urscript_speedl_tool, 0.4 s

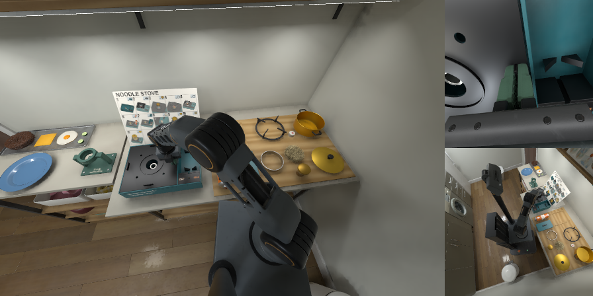R -236 626 360, 0 100 0, 99 0 14, 4. Base. Camera 715, 0 82 57, 100 0 0

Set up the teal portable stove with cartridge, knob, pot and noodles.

speedl(in_tool([0.000, 0.000, 0.000, 0.00, 0.00, 0.00]), a=5)
rq_move(205)
set_base([0.000, 0.000, 0.000])
